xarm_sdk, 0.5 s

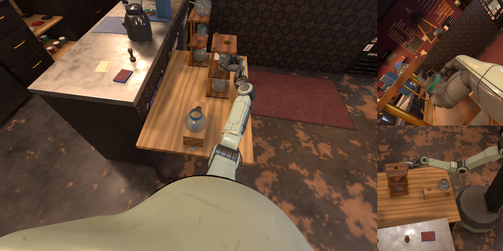R 916 66 215, 50 86 -9, 87 -50 0, 52, tips 20 19 148, 28 90 150, 5 91 150, -16 91 146. Camera 99 21 735, 55 17 -82, 29 -96 0
arm.set_servo_cartesian([916.4, 65.9, 214.8, -178.2, -85.1, 58.3])
arm.set_gripper_position(384)
arm.move_thumb(19.8, 19.2, 148.3)
arm.move_index(27.5, 90.2, 149.7)
arm.move_middle(5.2, 90.7, 149.7)
arm.move_ring(-15.8, 90.6, 145.6)

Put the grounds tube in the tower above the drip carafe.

arm.set_servo_cartesian([916.6, 65.4, 213.7, -178.3, -85.1, 58.4])
arm.set_gripper_position(422)
arm.move_thumb(18.9, 16.7, 148.4)
arm.move_index(27.4, 93.4, 149.7)
arm.move_middle(5.2, 93.8, 149.9)
arm.move_ring(-15.9, 93.6, 145.7)
